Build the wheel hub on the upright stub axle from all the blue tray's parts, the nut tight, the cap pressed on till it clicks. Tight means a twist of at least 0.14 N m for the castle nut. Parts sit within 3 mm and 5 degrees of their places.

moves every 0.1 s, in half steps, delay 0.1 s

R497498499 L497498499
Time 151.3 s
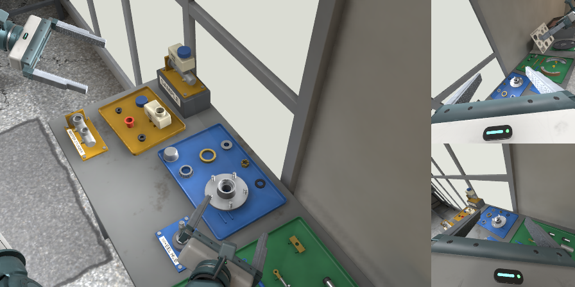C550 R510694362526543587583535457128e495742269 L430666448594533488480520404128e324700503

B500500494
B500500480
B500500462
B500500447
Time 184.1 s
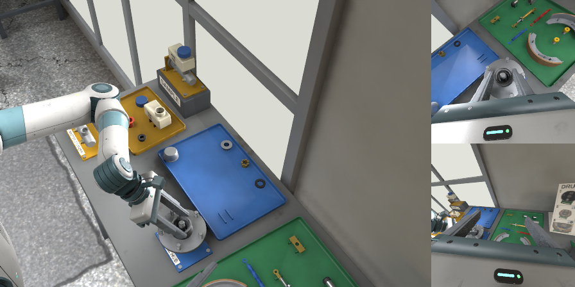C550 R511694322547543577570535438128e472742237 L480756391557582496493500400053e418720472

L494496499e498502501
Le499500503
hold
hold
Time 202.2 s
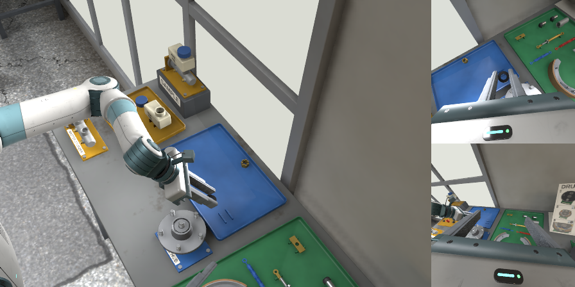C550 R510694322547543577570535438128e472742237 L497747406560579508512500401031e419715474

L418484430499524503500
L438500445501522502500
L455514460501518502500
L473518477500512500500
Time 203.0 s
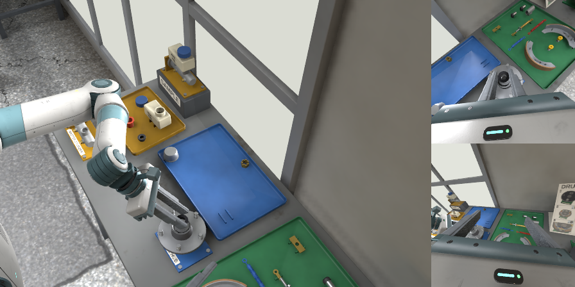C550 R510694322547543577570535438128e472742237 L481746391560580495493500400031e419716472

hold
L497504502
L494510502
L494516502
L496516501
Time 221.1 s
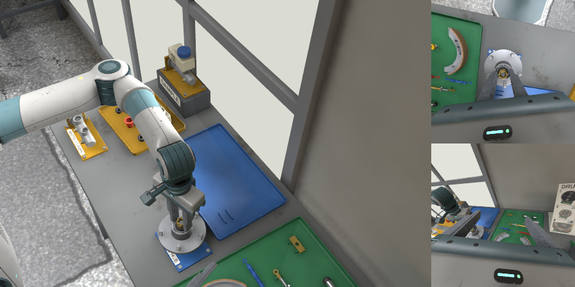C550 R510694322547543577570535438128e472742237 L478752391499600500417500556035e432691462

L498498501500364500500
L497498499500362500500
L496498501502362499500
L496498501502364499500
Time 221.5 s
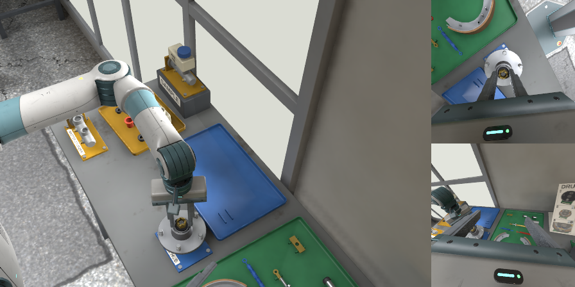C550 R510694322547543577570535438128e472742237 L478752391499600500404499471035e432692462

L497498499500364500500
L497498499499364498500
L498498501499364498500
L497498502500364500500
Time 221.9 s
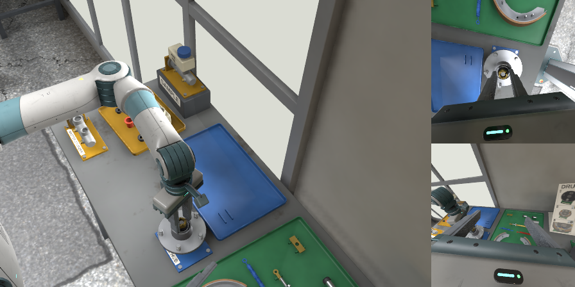C550 R510694322547543577570535438128e472742237 L478752391500600500452500412035e432693463

L497500502500364500500
L497500499500364500500
L497500499502364499500
L497498499502364499500
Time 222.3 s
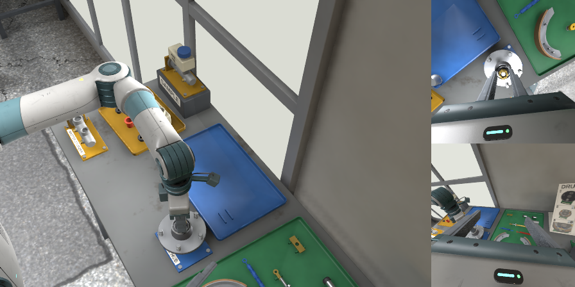C550 R510694322547543577570535438128e472742237 L478752391500600500519500402035e432693463

L497498502500364500500e500500500
L497498502500366500500
L497498502500380500500
L498498501500400500500
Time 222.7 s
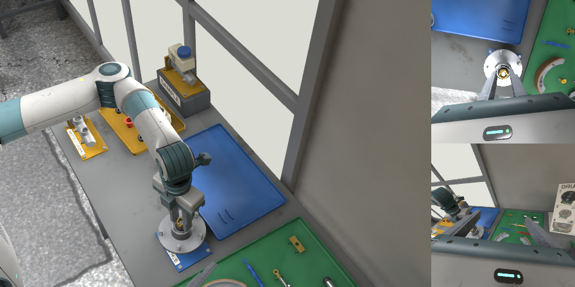C550 R510694322547543577570535438128e472742237 L478752392500600500582500443035e432693462

L497498499500434500500
hold
hold
hold
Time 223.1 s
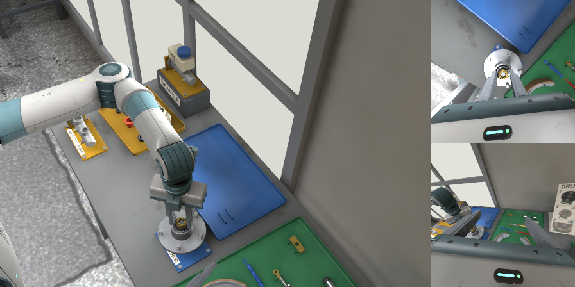C550 R510694322547543577570535438128e472742237 L478752391500600500597500477035e432694462

hold
L498498501500500500481
hold
hold
hold
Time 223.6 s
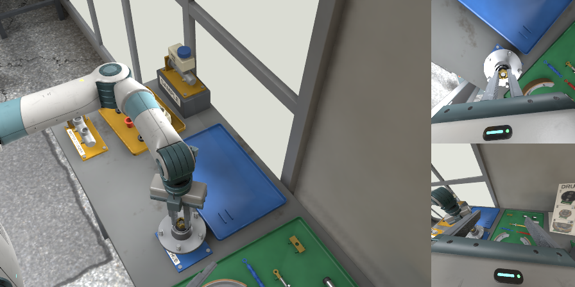C550 R510694322547543577570535438128e472742237 L478752391500600500597500477023e432694462

L497498502500506500500
L497498502500532500490
L497498502500564500500
L497498502500598500500
L497498502500618500500
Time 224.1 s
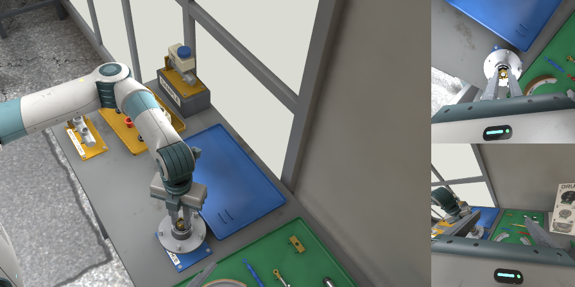C550 R510694322547543577570535438128e472742237 L478752391500600500593500463023e432694462

L497498502500630500500
L497498502500634500500
L497498502500636500500
L497498502500636500500
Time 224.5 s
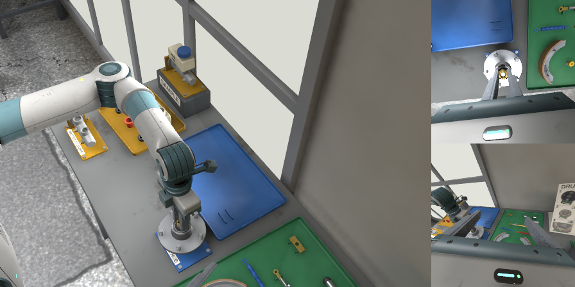C550 R510694322547543577570535438128e472742237 L478752391500600500547500412023e432693462

L497498502500638500500
L497498502500638500500
L497498502500636500500
L497498502500636500500
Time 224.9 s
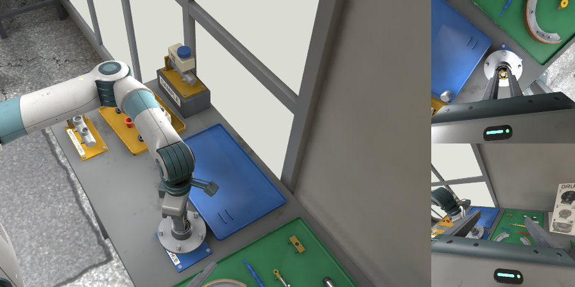C550 R510694322547543577570535438128e472742237 L478752391500600500461500408023e432692462

L497498502500636500500
L497498502500636500500
L497498502500636500500
L497498502500636500500
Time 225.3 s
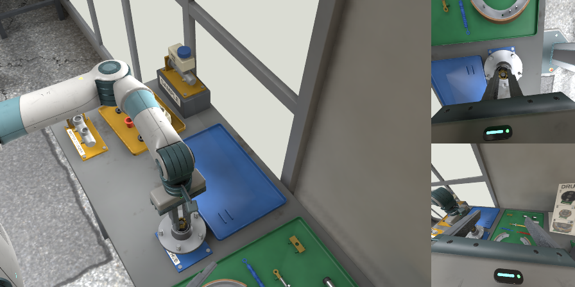C550 R510694322547543577570535438128e472742237 L478752391500600500412500453023e432692463

L497498502500638500500
L497498502500638500500
L497498502500638500500
L497498502500636500500
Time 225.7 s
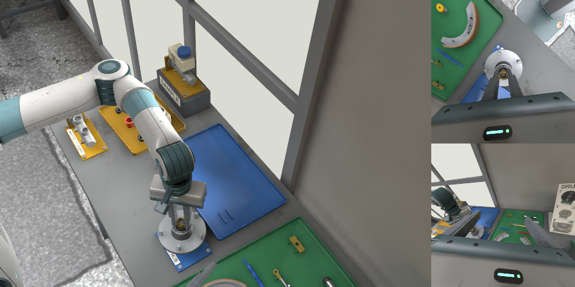C550 R510694322547543577570535438128e472742237 L478752391500600500405500530023e432691463

L497498502500636500500
L497498502500636500500
L497498502500636500500
L497498502500636500500
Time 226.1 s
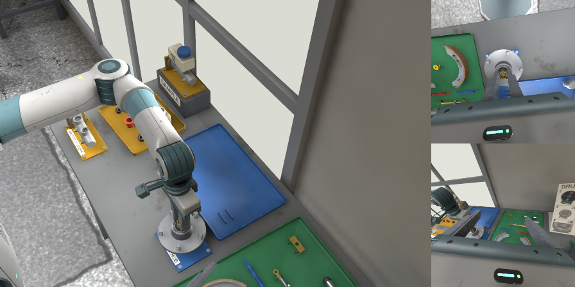C550 R510694322547543577570535438128e472742237 L478752391500600499453500588023e432691463

L497498502502636499500
L497498502502634499500
L497498502500622500500
L497498502500600500500
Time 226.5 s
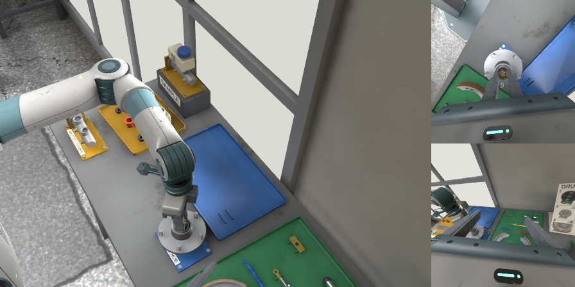C550 R510694322547543577570535438128e472742237 L478752391500600500529500596023e432691463

L497498502500566500500
hold
hold
hold
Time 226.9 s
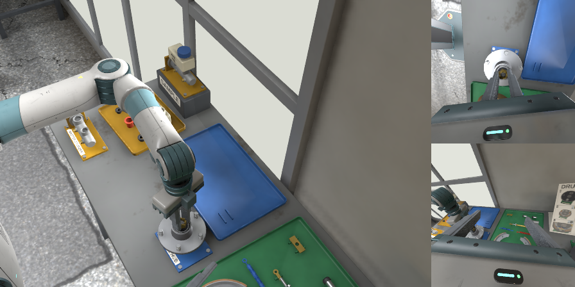C550 R510694322547543577570535438128e472742237 L478752391500600500568500573023e432691463

hold
L497498502502500499512
hold
hold
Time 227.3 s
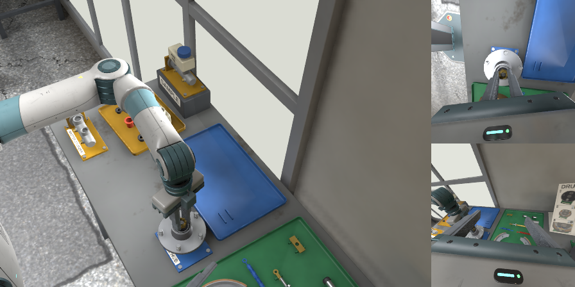C550 R510694322547543577570535438128e472742237 L478752391500600500569500572025e432691463

L497498499500498500500
L497498499500494500500
L497498499500468500500
L497498499500436500500
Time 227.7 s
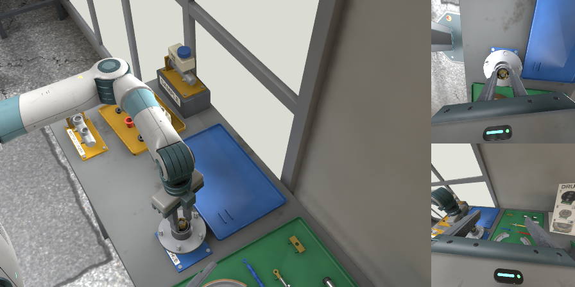C550 R510694322547543577570535438128e472742237 L478752392500600501569500573035e432690463

L497498499500402500500
L497498499500380500500
L497498499499370498500
L498498501499366498500
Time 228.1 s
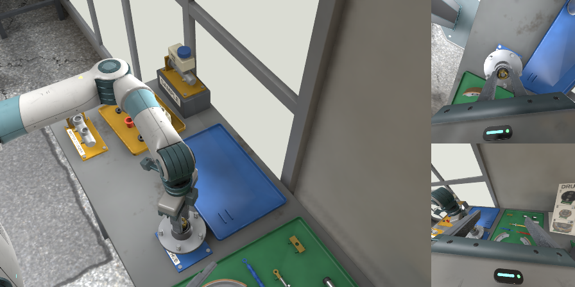C550 R510694322547543577570535438128e472742237 L478752391499600501529500596035e432691462

L497498502499364498500
L497498502500364500500
L496498501500364500500
L497498499500364500500
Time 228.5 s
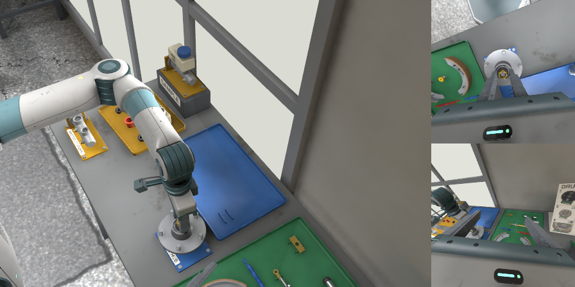C550 R510694322547543577570535438128e472742237 L478752392500600500454500589035e432691463

L497498499500364500500
L498498501500364500500
L498498501500364500500
L498498501499362498500
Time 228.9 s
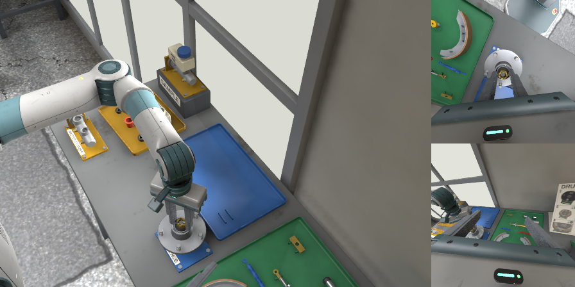C550 R510694322547543577570535438128e472742237 L478752391500600500405500530035e432692462

L497498499499362498500
L496498501499364498500
L496498501500364500500
L497498502500364500500
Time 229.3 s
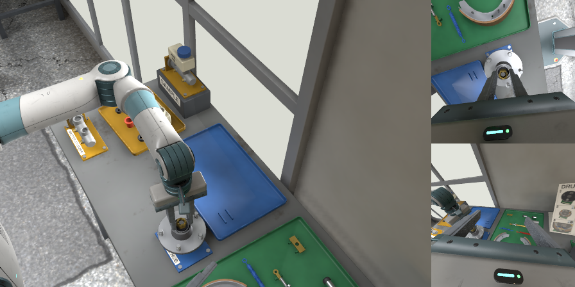C550 R510694322547543577570535438128e472742237 L478752391500600500411500454035e432692463

L498500501500364500500
L498500501500364500500
L497498499500364500500
L497498499500364500500e500498500
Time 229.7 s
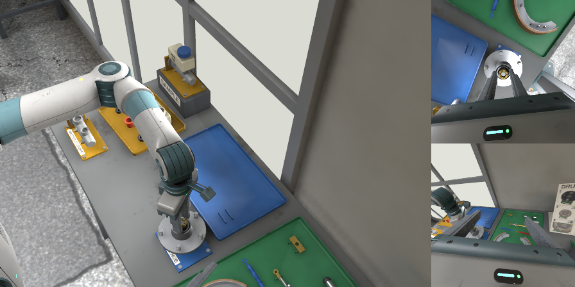C550 R510694322547543577570535438128e472742237 L478752392500600500470500405035e432693463

L497498499500364500500
L498498501502364499500
L498498501502364499500
L498498501500366500500
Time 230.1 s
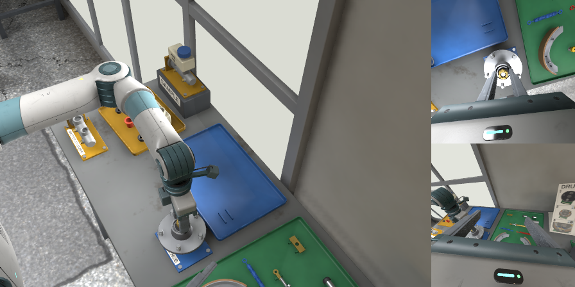C550 R510694322547543577570535438128e472742237 L478752391500600500554500416035e432693462

L496498501500380500500
L496498501500400500500
L496498501500434500500
hold
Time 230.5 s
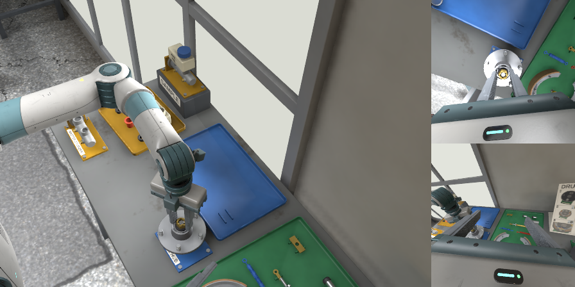C550 R510694322547543577570535438128e472742237 L478752391500600500593500462035e432694462

hold
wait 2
L498498501500500500481
hold
hold
